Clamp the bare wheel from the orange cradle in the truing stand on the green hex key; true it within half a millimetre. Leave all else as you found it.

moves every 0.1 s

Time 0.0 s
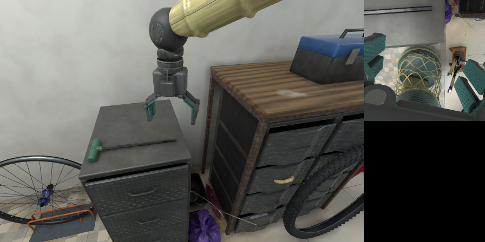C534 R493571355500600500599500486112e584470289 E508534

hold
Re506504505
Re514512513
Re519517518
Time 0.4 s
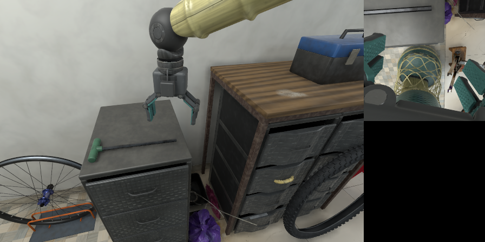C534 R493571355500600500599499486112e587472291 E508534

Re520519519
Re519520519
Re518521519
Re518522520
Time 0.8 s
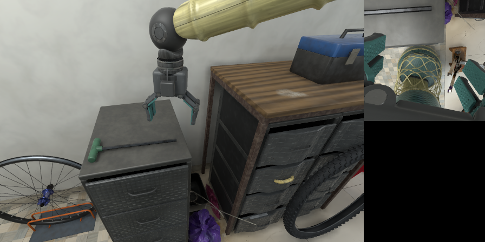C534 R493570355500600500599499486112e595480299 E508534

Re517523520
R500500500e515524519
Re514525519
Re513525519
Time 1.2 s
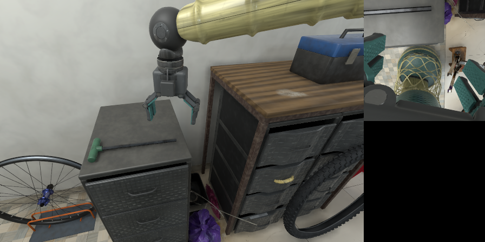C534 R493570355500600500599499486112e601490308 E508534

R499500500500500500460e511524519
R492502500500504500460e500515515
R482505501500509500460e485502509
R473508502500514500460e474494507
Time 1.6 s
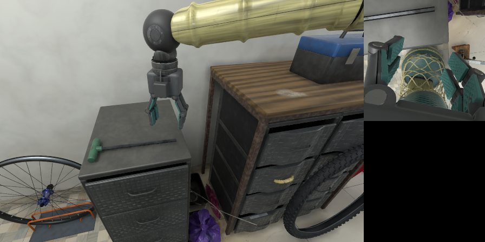C534 R488572355500600500597500477066e601496314 E508534

R468509502500516500472e468491507
R467509503500517500500e466491506
R466509503500518500500e465491505
R466509502500518501500e465492504
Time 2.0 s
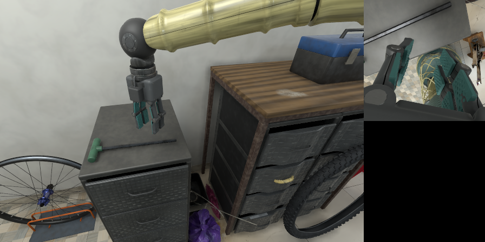C534 R474576357501600499588499452045e586493317 E508534

R466509502500517501500e465493504
R467510502500517500500e464494503
R466509503501518500500e463495502
R466509503501518500500e464496501
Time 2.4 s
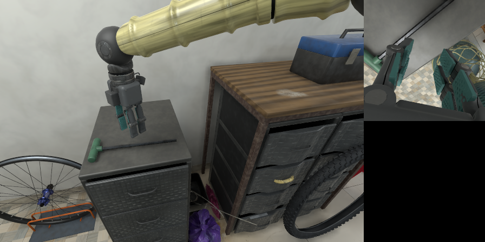C534 R460580358501600500572499431045e570490318 E508534

R466509502500518501500e464496501
R466509503500517501500e464497500
R466510503500517501500e463498499
R466510502501518500500e463500499
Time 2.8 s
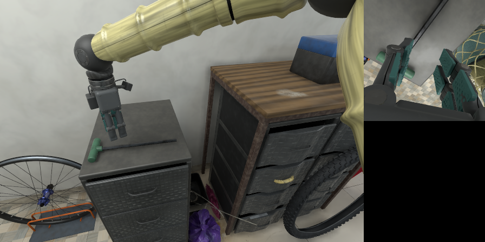C534 R445584359500600499552499414045e554489318 E508534

R467509502501518500500
R467509502500517501500
R468509502500517501500
R471508502501515500500e468503497
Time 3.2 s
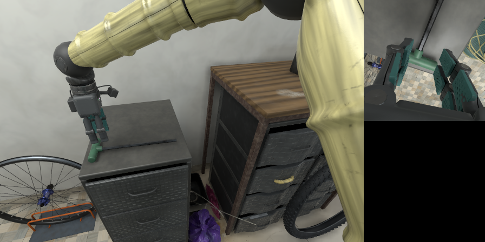C534 R431588360500600500528499404045e538490317 E508534

R475507502501513500500
R485505501500508501500
hold
R500499500
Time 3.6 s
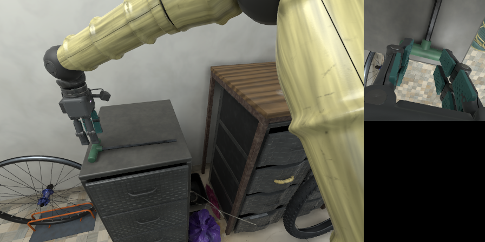C534 R426590361500600500518500402045e530491317 E508534

hold
R500501500
R511507502
R523515504
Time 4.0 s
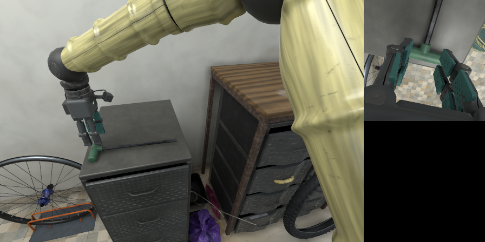C534 R429592361500600500519500402045e532491317 E508534

R528520505500499500500e520502506
R525522504e518504508
R517520503e511504506
R508516501e503504504
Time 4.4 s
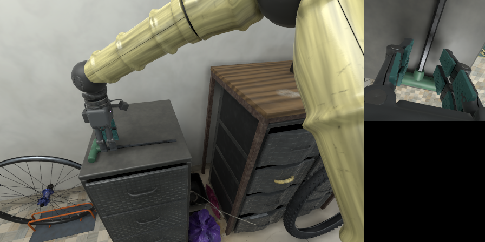C534 R438601363500600500520500402045e538492319 E508534

R503514500e499504503
R501511500e498504503
R500507500e498503502
Re499501501
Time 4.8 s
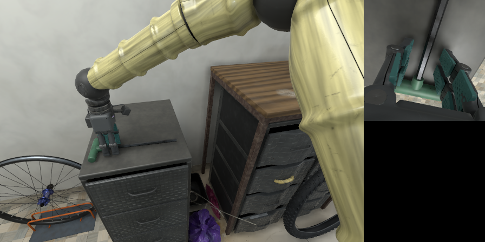C534 R438605363500600500520500402045e538493321 E508534

hold
hold
R500500500500500500460
R500500500500500500460
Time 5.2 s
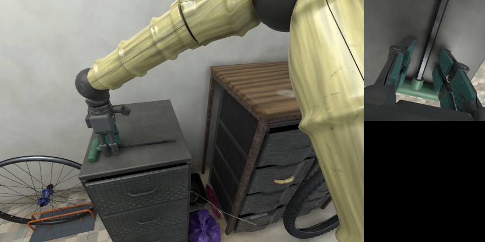C534 R438605363500600500520500402031e538493321 E508534

R500500500500500500460
hold
hold
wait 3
R500485500
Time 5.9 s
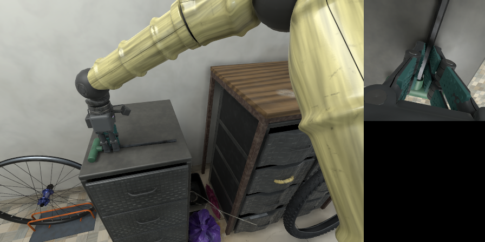C534 R438604363500600500520500402011e538493321 E508534

R502470499e508489491
R513462496e518484488
R525465494e527483487
R536476492e535483487
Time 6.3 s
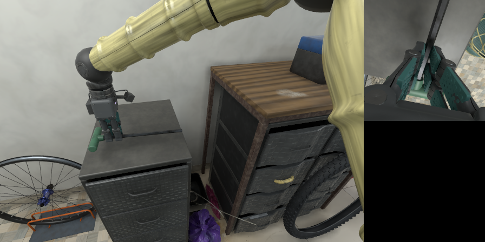C534 R445590361499600500520500402011e546487316 E508534

R545489489500499499500e540486487
R548496488e541488487
R549496488500500499500e542489486
R549496489e542490485
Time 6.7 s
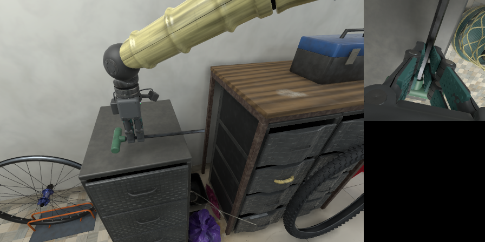C534 R466588356499600501520501402011e564482310 E508534

R549497489e541492484
R549497489e541494483
R548496488e541495482
R548496488e541497480
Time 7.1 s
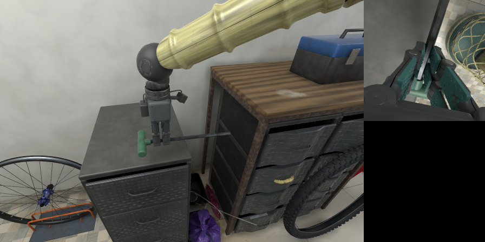C534 R484587352499600501520501402011e583479303 E508534

R549497489e541498479
R549496489e541499478
R549496488e542501477
R548497488e541503476
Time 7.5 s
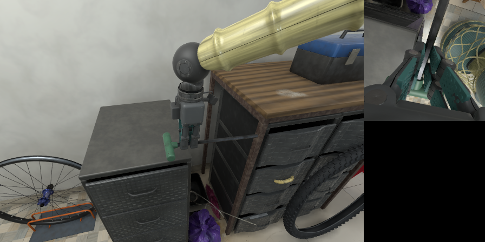C534 R508586346499600500520501402011e602479293 E508534

R546497489e539504475
R541497491e534505477
R533497493e526505481
R519498496e514502489
